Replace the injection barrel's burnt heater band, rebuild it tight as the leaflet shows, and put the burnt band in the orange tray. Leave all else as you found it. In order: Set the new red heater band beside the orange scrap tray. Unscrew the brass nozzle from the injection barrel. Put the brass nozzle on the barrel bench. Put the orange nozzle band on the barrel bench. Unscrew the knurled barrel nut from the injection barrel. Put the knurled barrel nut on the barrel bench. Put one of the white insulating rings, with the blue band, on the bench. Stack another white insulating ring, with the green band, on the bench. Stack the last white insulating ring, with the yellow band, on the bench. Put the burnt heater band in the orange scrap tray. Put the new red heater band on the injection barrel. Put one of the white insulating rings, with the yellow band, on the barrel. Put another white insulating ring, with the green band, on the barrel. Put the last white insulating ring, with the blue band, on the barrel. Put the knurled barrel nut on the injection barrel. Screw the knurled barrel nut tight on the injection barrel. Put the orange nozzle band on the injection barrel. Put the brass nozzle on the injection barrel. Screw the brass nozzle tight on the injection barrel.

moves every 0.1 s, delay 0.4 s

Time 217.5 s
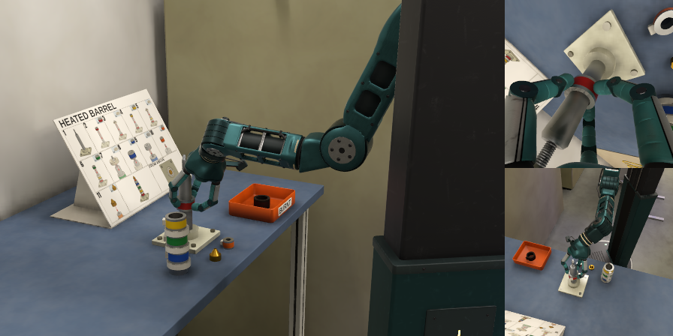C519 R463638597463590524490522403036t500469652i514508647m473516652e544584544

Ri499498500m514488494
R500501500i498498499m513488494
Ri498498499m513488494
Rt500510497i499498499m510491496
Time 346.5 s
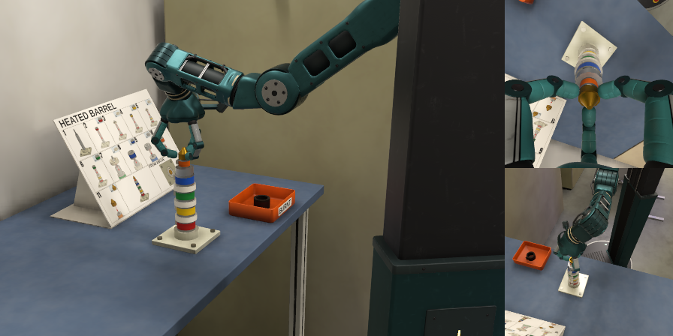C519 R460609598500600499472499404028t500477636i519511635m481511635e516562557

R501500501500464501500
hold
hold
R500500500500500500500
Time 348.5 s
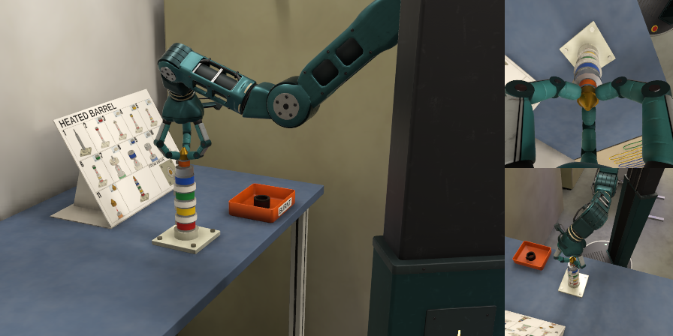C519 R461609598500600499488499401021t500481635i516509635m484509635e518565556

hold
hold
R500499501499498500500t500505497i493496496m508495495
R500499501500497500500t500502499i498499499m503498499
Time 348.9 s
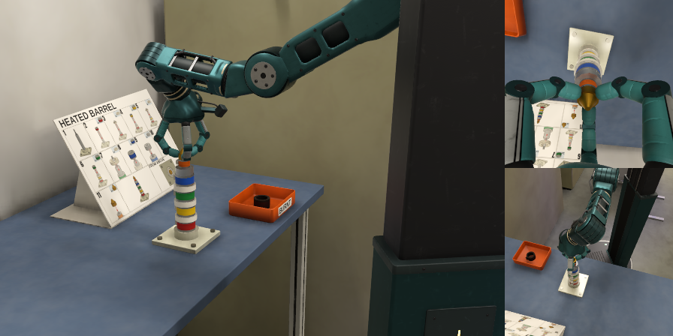C519 R460610598500600500426500433021t500481635i516509635m484509635e508552561

R500499501500495500500t500499500i501500500m499500500
R500499501500491500500t500498500m499501500
R500500500499473500500t500498500i501501500m498501500
R500501500499454500500t500498499i501501499m498501499
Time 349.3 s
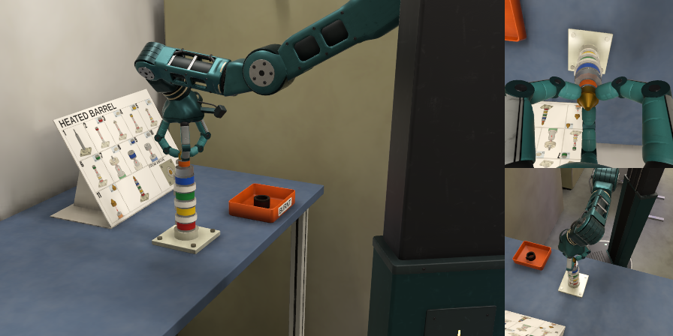C519 R460609598500600500424500435021t500481635i516509635m484509635e508551561

R501501500500443500500t500498500m498501500
R501500500501441500500t500499500
R502500499500441500500
R501500500500441500500
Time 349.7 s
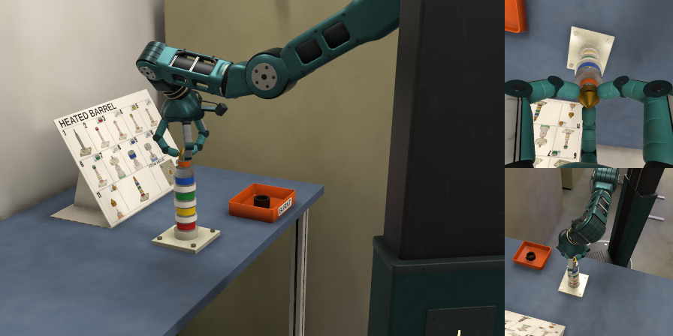C519 R460609598500600500437500422025t500478636i518510636m482510636e510555560

R501500501500441501500i501501500
R501500501500445501500t500500501i501501501
R501500501500464501500m499501501
Rt500499501i501501501
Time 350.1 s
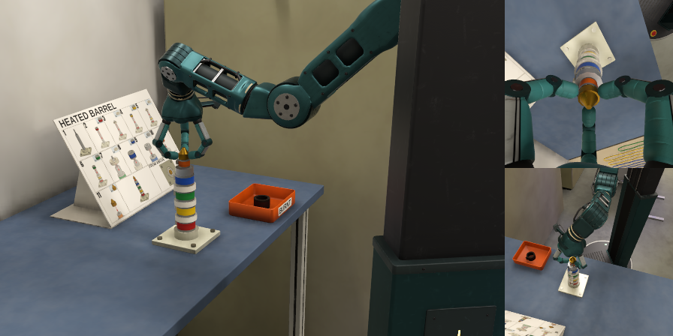C519 R460609598501600499514499401028t500477636i519511635m481511636e521568556

hold
hold
hold
R500500500500501500500t500503500i498499501m503499500
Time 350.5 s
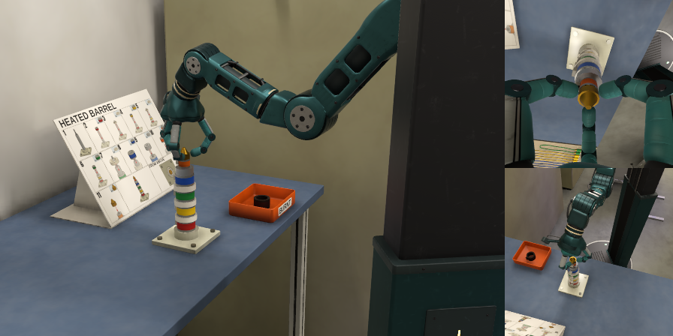C519 R460609599500600500575500434029t500477636i520511636m480511636e529573557

R500500500500502500500t500506500i496498501m504497500
R500500500500505500500i496498500m505497500
R500500500500510500500t500499500m502499500
R501501499500527499500t500502498i496498497m504498497
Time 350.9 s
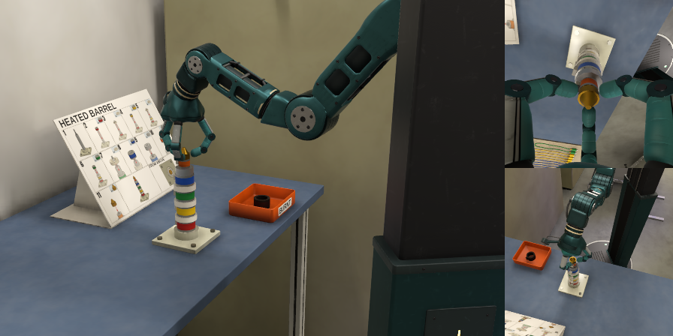C519 R460609598500600500577500436031t500476637i520512636m480512637e529573558

R501501499500546499500t500506495i492495493m508495493
R499500500500557500500t500509494i489494492m511494491
R499499500500559500500m510494493
R499499500500559500500i491495494
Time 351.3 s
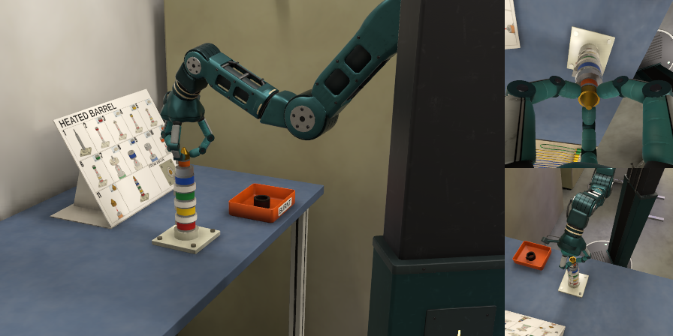C519 R460609599500600500572500430024t500480637i517510637m483510637e528573557

R499499500500559500500
R499499501500559499500
R500499501500555499500
R500498501500536499500
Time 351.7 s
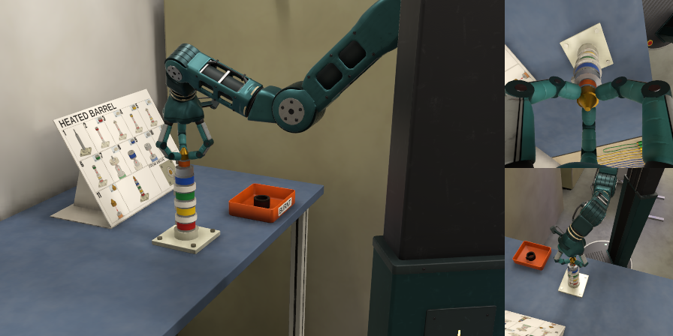C519 R461610598500600499508499400021t500480636i516509635m484509635e521568556

hold
R501498501500503500500
hold
hold
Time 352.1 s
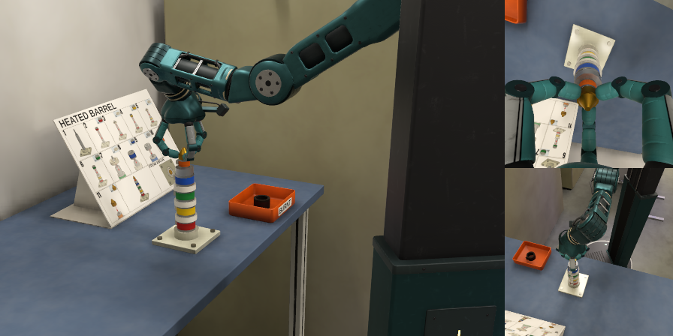C519 R460610598499600500433499426021t500480636i516509635m484509635e510554560

R501498501499498500500t500506496i494496496m508495495
R501498501499497500500t500502499i498498499m503498499
R501499501500495501500t500499500i501500500m499500500
R500499501500490501500t500498500m499501500
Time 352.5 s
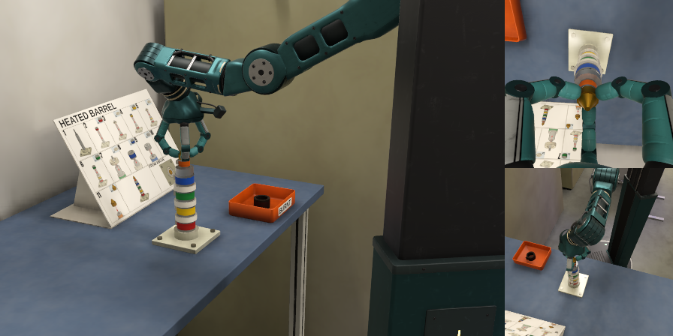C519 R460610598500600501424500435021t500480636i516509635m484509635e508551561

R500499500500472500500i501501499m498501499
R500500500499454500500t500497499i501501499m498501499
R501501500500444500500t500498500i501501499m498501500
R501501500500441500500
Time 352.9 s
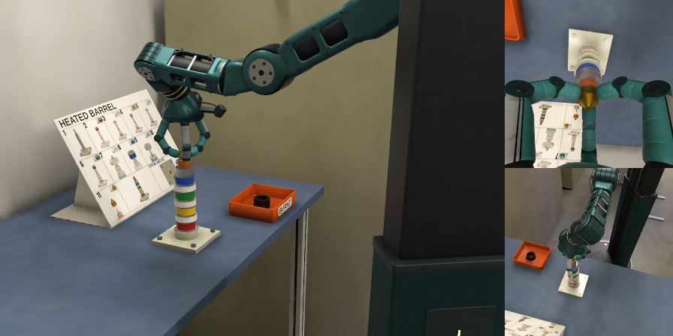C519 R460610598500600500426500433023t500480636i517510636m483510636e508552561

R501500499500441500500
R501500500500441500500
R501500501500441501500i501501501
R501500501500445501500
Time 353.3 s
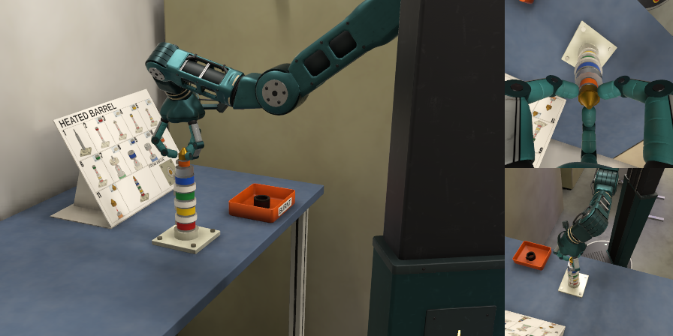C519 R460609598500600499472499404028t500477635i518511635m481511635e516562557

R500500501500464501500m499501500
Rm499501501
hold
R501500499500500500500
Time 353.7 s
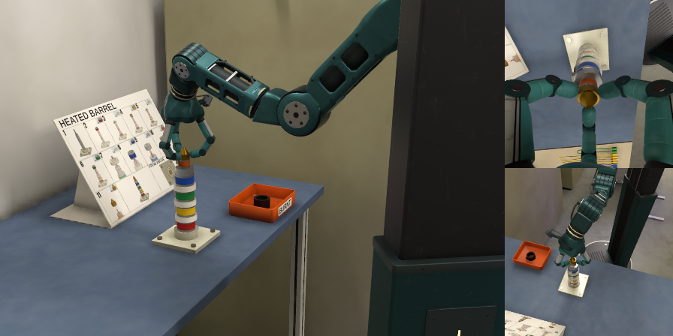C519 R460609598501600499553499415029t500476636i519511635m481511636e526571556

hold
Ri501501501
Rt500503501i498499501m502499500
R500500500500502500500t500505500i496498500m504497500
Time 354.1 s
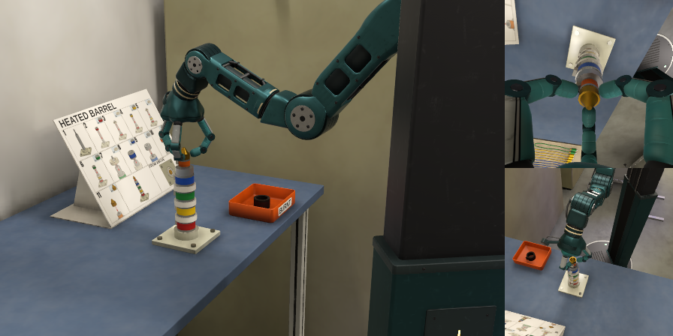C519 R460609599500600500577500436030t500476636i520511636m480512636e529573558

R500500500500503500500t500505500
R500500500500504500500t500499500i496498500m504498500
R500500500500509500500t500501498i497498498m502499498
R500500500500527500500t500505496i493496495m507496495
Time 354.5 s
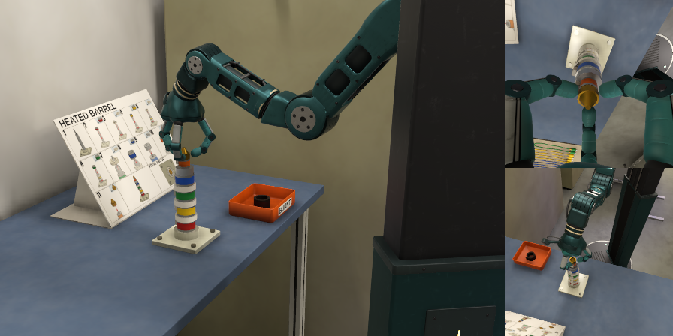C519 R460609598500600500577500436030t500477636i520512637m480512637e529573557

R500500500500546500500t500509495i489494492m511494492
R499500499500557500500
R499500499500559499500
R499499500500559499500
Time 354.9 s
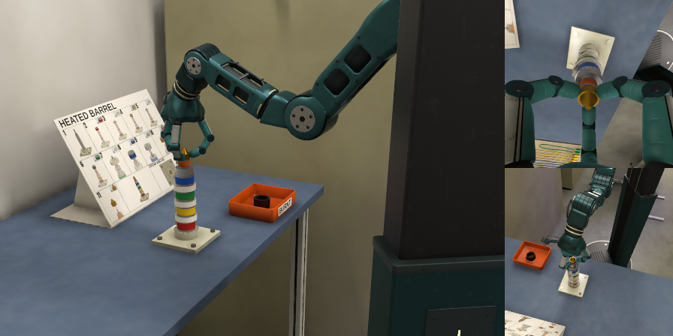C519 R460609598500600500572500431023t500479636i517510637m483510637e528573557

R499499500500559500500
R499500500500559500500
R499499500500555499500
R500499501500536499500
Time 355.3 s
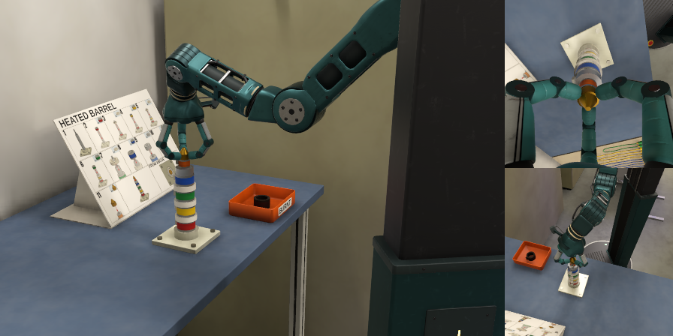C519 R461610598500600499508499400021t500481635i516509635m484509636e521568556

R500499501500515499500
hold
hold
R500499501499499501500t500505497i493496495m508495495
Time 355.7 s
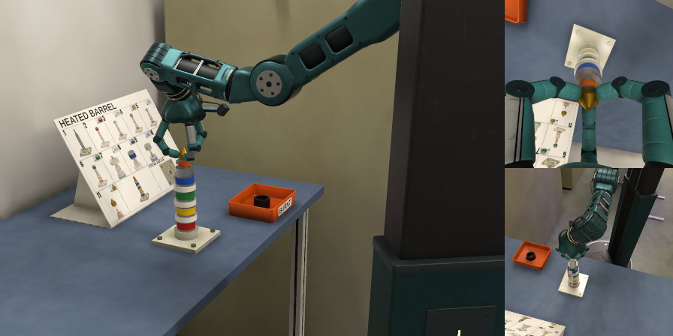C519 R460610598499600500433499425021t500481635i516509635m484509636e510554560

R500499501500497500500t500502499i497498498m503498498
R500499501500495500500t500499500i501500500m499500500
R500499500500490500500t500498500
R500500500499473501500t500498500i501501500m498501500
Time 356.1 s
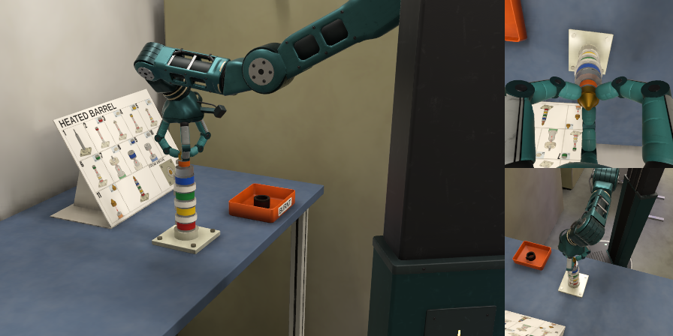C519 R460610598500600500424500435021t500481635i516509636m484509636e508551561

R500501500499454500500t500498500i502501500m498501500
R501501500500443500500t500498500m498501500
R501500499501441500500
R502500499501441500500i501500499
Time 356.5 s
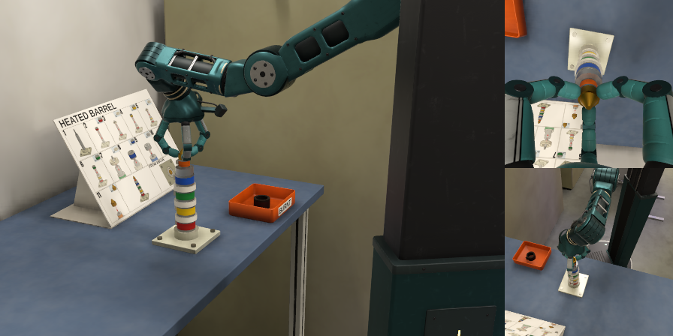C519 R460609598500600500429500430024t500479636i517510636m483510636e509552560

R501500500500441500500
R501500501500441500500i501501500m499501500
R500500501500445501500
R501500501500465501500
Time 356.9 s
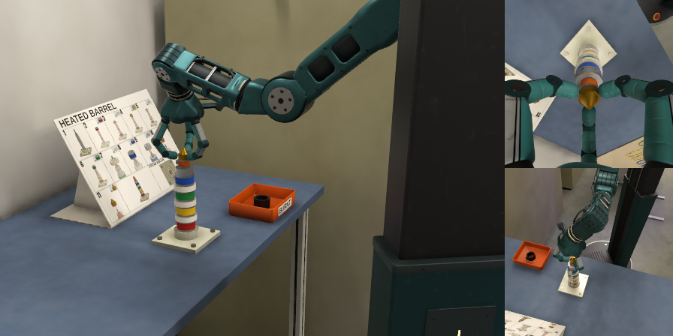C519 R460609598500600499493499400029t500477636i519511636m481511636e519565556

R501500501500486501500t500500501
R500500500
hold
hold
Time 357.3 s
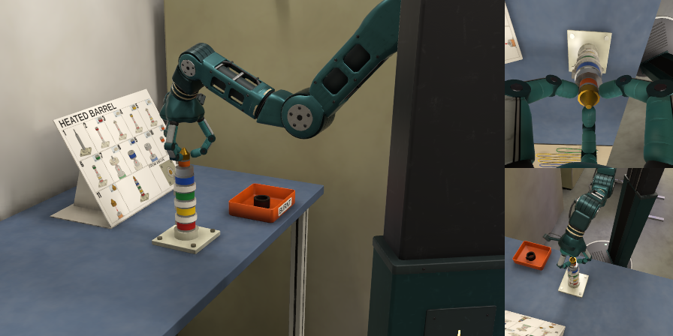C519 R460609598500600500568500427030t500477636i520512636m480512636e528573557

hold
R501500500500501499500t500505500i496498501m504498501
R501500500500503499500
R500500500500505500500t500505500i496498500m504498500
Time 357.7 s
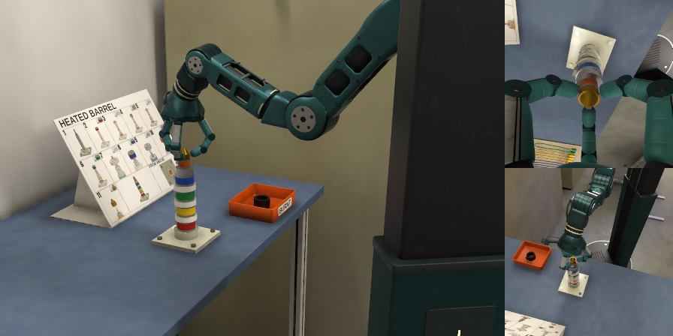C519 R460609598499600500577501436030t500476637i520512636m479512636e529573557

R500500499500509500500t500501498i497499498m503498498
R500500499499527500500t500506495i492495494m509495493
R501500499499546500500t500508494i489494492m511493491
R500500499500557500500i489494492
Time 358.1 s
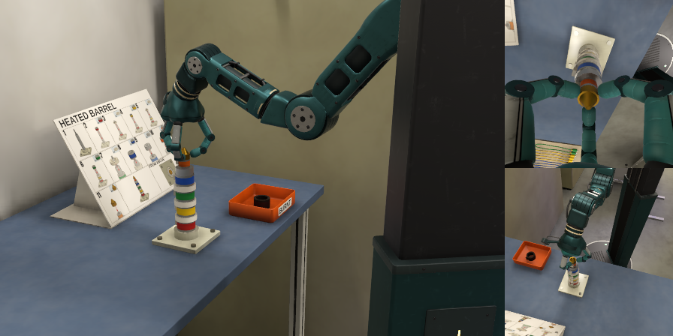C519 R460609599500600500576500435025t500479637i518510637m482511637e529573557

R500499499501559499500t500509494i488493491m512493491
R500499499501559499500t500510494i487492490m514492490
R500499500500559500500t500511493i486492489m515492489
R500499500500559500500
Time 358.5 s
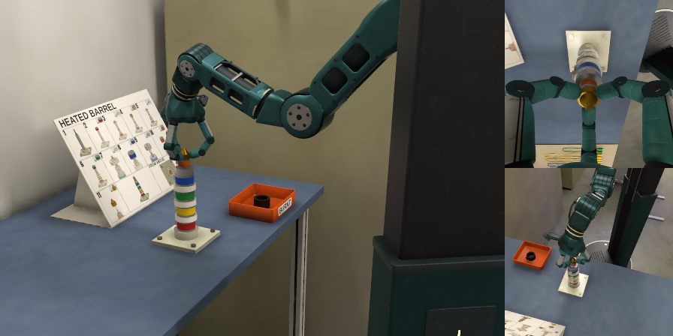C519 R460610598500600499548499412021t500481635i516509635m484509636e526571556

R500499500500555499500
R500499500501536499500
R500498500500515499500
Rt500509494i488493491m513493491
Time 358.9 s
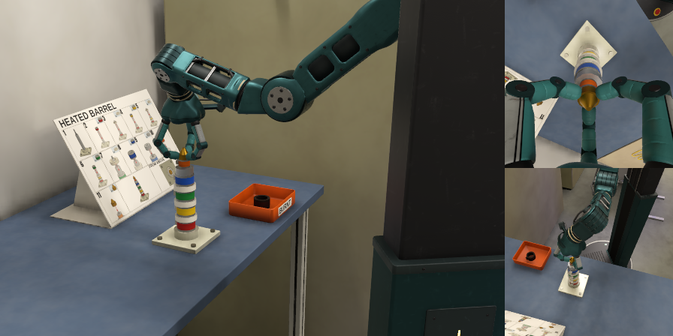C519 R460610598499600499467499405021t500481635i516509635m484509635e515562557

R501498500500500500500t500507496i491494494m510494494
hold
Rm510494493
R500499500t500505497i493496495m508495495
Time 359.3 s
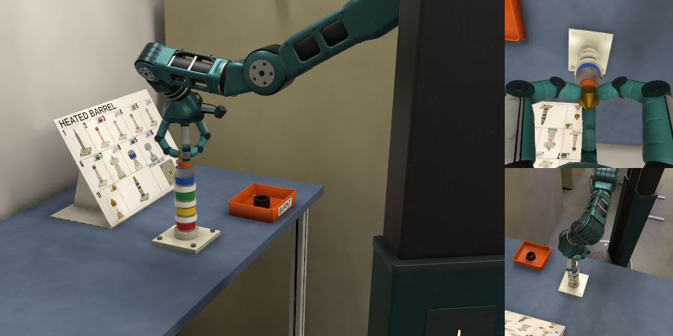C519 R460610598500600500424500435021t500481635i516509635m484509635e508551561

R500499500500499500500t500502499i497498498m503498498
R500499500500497500500t500499500i501500500m499500500
R500499500500495500500t500499500m499501500
R500499500500491500500t500498500i502501500m498501500
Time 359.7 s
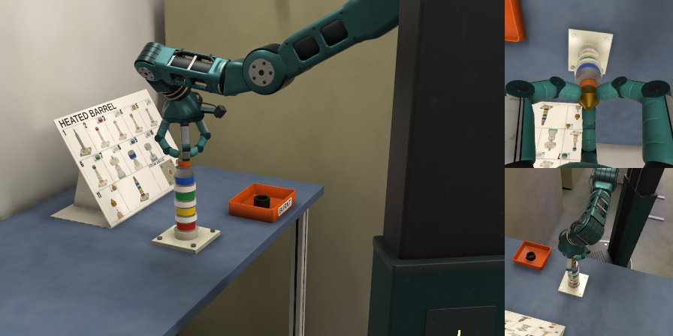C519 R460610598500600500424500435021t500481636i516509636m484509636e508551561

R500500500500473500500t500498500i502501500m498501500
R500501499500454500500t500498499
R501501499500443500500
R502500500500441500500t500499500i501501500m499501500
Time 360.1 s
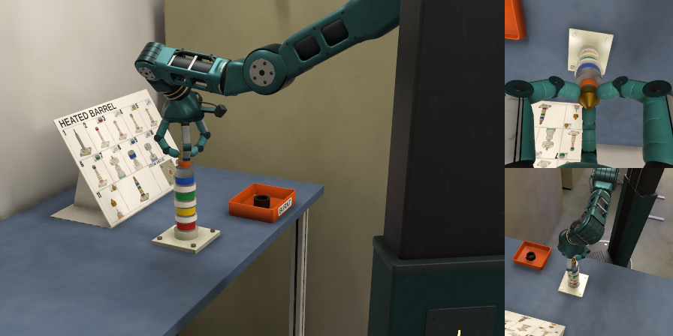C519 R460610598500600500426500432024t500479636i517510636m482510636e508551561

R502500501500441500500
R501500500500442500500i501501500
R501500500500442501500
R500500501500445501500
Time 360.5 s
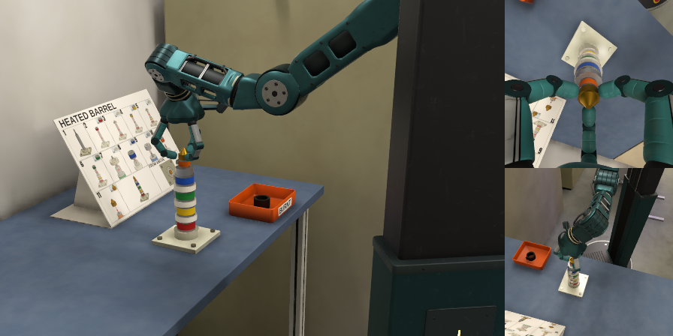C519 R460610598500600499473499404028t500477635i519511636m481511636e516562557

R500500501500464501500
R501500501500485500500
hold
R500500500
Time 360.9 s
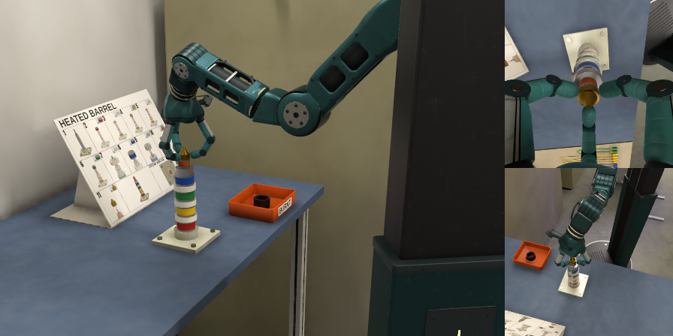C519 R460609598501600499552499415030t500476636i520512636m480512636e526571556

Rt500503500i498499500m502499500
R500500500500502500500t500505500i496498500m504498500
R501500500500503500500m504498500
R501500500500505500500t500504500i496498500m504498500
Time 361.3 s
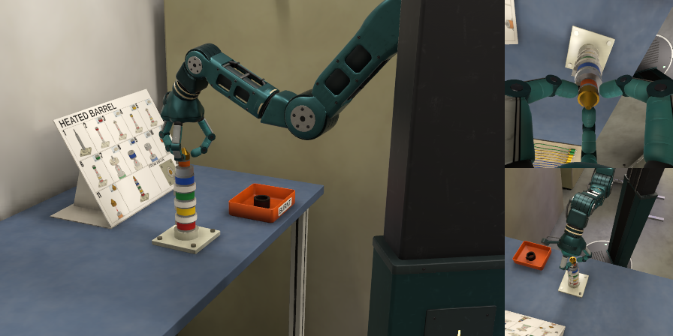C519 R460609599500600500577500436030t500476636i520512636m480512636e529573558

R500500500500509500500t500502498i496498497m504497497
R501500499500527500500t500506495i491495493m510494492
R501500499500546500500t500508494i489494491m512493491
R500500500500557500500i490494493m511494492
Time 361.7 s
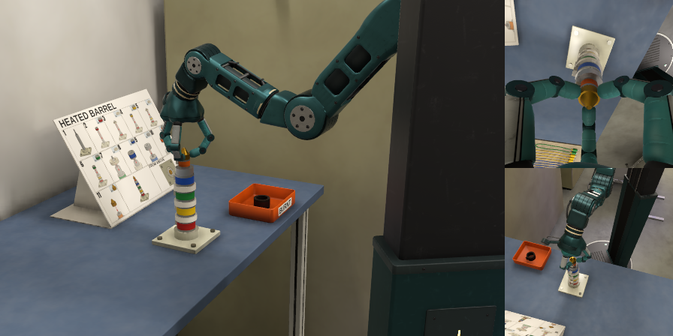C519 R460609598500600500576500435024t500480636i518510636m482510637e529573557

R500499500500559500500t500509495i488493492m512493491
R500499500500559500500t500510494i487492491m514492490
R500499500500559499500i486492490m515491489
R500499500500560499500m515491489
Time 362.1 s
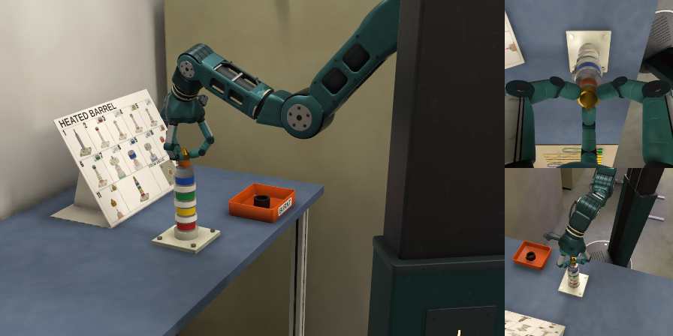C519 R460610598500600499548499412021t500481635i516509635m484509635e526571556

R499499500501556499500m515491489
R500499501501537499500
R501499501500516500500
R502499500t500511492m514492489
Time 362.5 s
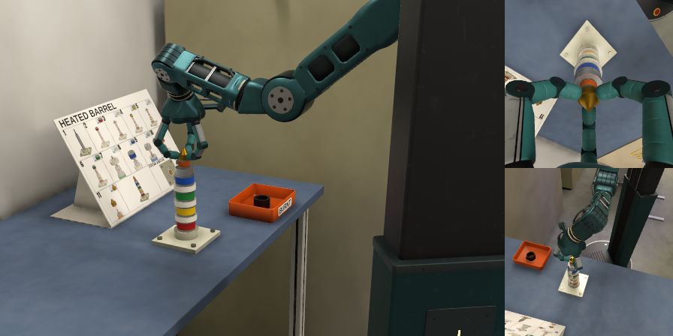C519 R460610598499600499468499405021t500481635i516509635m484510636e515562557

hold
hold
R501499500500500500500
hold
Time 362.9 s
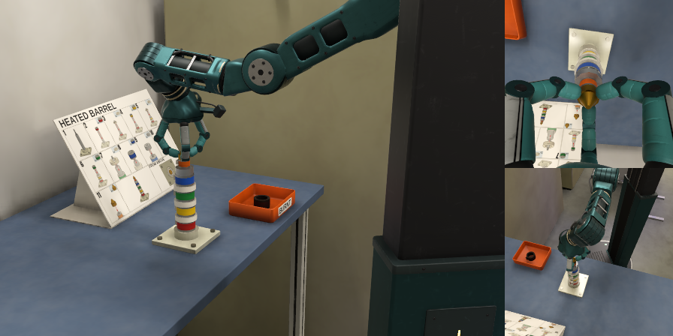C519 R460610598500600500425500434021t500481636i516509635m484509635e508551561

hold
hold
R501500500500500500500
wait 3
Ri487491490m513492490
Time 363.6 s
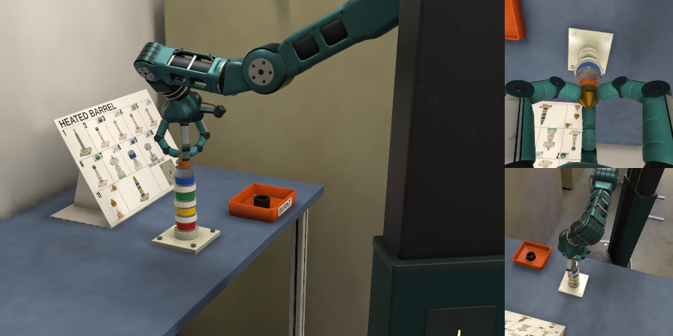C519 R460610598500600500425500434021t500481636i516509635m484509635e508551561

R501499500500500500500t500505497i493496496m506496496
R502499500500499500500t500499500i499500500m501500500
R502499500500497500500i501500500m499500500
R502500500500492500500t500498500i502501500m499501500
R501500500500475501500t500498500i502501500m499501500
R500500500500457501500t500497500i502501500m498501500
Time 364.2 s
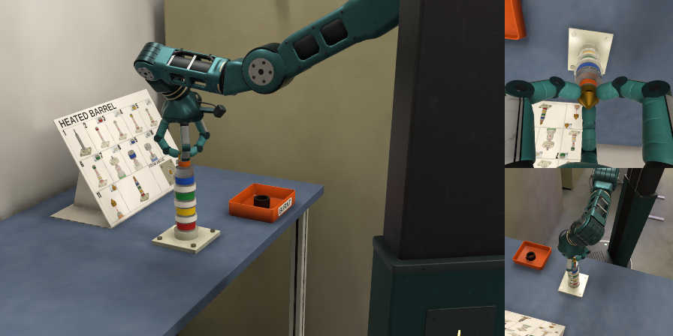C519 R460610598500600500425500433021t500480636i516509636m484509636e508551561

R501500500500447500500t500498500i502501500
R501500500500445500500
R501500500500445500500
R500500500501449500500m499501500
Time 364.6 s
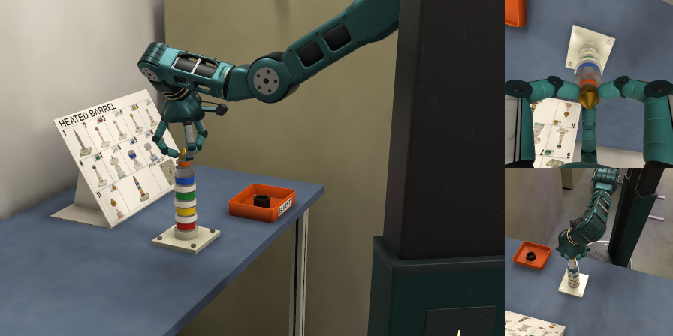C519 R460610598500600500443499418026t500478636i518511636m482510636e510555560

R500500501501467500500
hold
R500500500500498501500
hold
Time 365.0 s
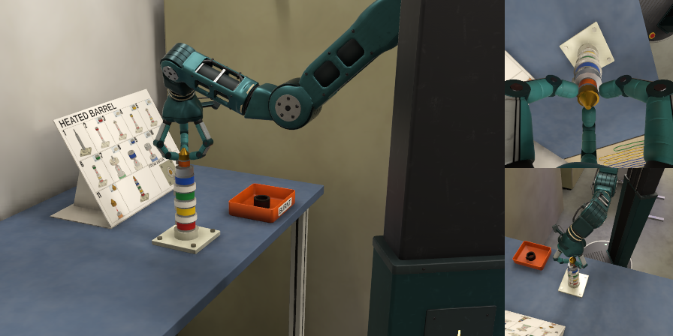C519 R460609598500600499517499401029t500476636i520511636m481511636e520567556

hold
R501500500499502500500t500503500i498499500m502499500
R501500500499503500500t500505500i496498500m504498500
R500500500500504500500
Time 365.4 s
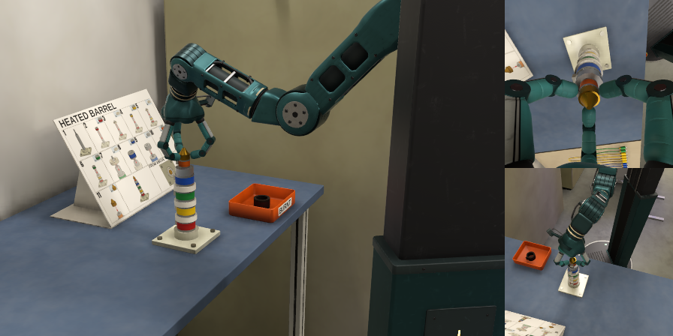C519 R460609599500600500536500407030t500476636i520511636m480512636e524570556

R500500500500509500500t500504500i496498500m504498500
R500500499500526499500t500501499i497498498m503498498
R500500499500543499500t500505496i491495494m509495493
R499500500500552500500t500507494i489494492m512493491
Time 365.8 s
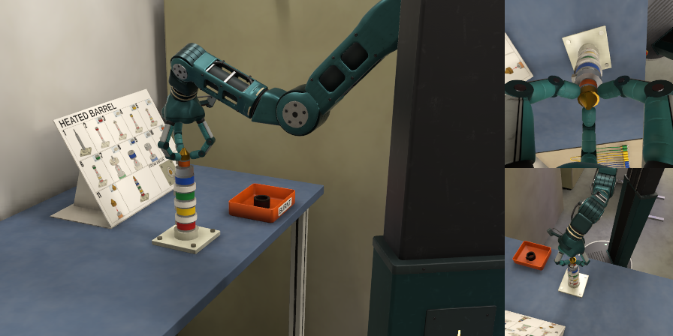C519 R460610598500600499534500406025t500480636i518510636m482510636e524570556

R500499501500555500500t500508495i491495494m510494493
R500499500500555500500t500509495i489494493m511493493
R500499500501552500500t500510494i487493491m513492491
R501499501500534499500t500511493i486492490m514491490
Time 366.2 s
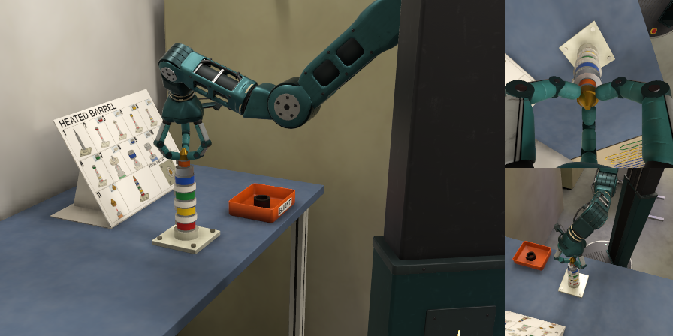C519 R460610598500600499492499400021t500480636i515509635m484509635e520567556

R501499501500514499500m514491489
hold
hold
Rt500509494i489493492m511493492
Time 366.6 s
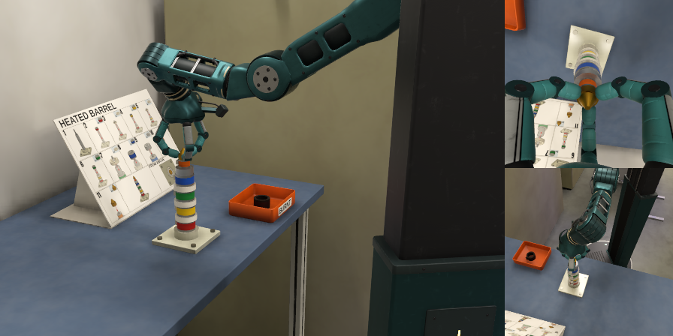C519 R460610598499600500428500431021t500480636i515509635m484509636e510554560

R501499500500499500500t500503498i496498498m504497498
R501499500500498500500t500499500i501500500m499500500
R501499500500497501500t500498500
R501500500500497501500t500498500i502501500m498501500
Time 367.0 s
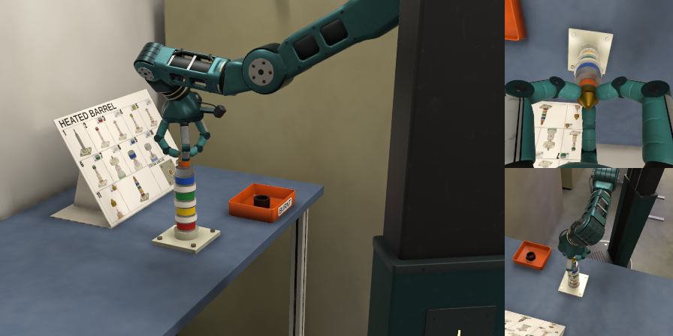C519 R460610598500600500425500434021t500480636i516509635m484509635e508551561

R501499500500496500500t500498500i502501500
R500491500500492500500t500495500i506503500m495503500
R500482500499486500500t500490501i510506501m489506500
R503472498500479500500t500488506i514508508m486508508
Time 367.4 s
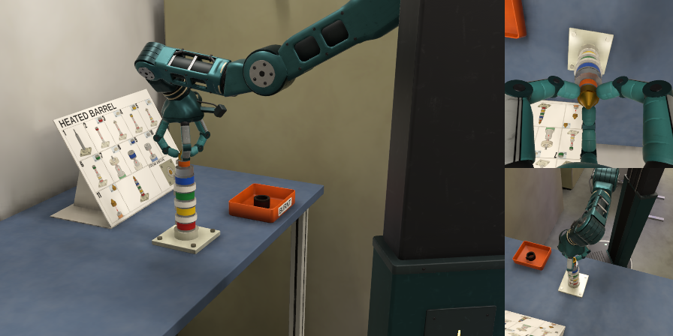C519 R460609598500600500427500432024t500479636i517510636m482510636e508552561

R508467496500473500500t500490507i511506508
R517470491500468500500t500494506
R525476488500465500500i502501502
R529482486500466500500m500500501
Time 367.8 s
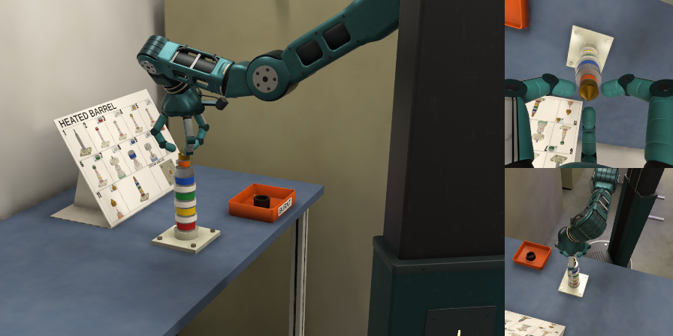C519 R460605598500600499438499422041t500471637i524514637m475515637e510554560

R528485487500470500500
R522489490500477499500
R515492493500484499500t500499500
R507496496500492499500
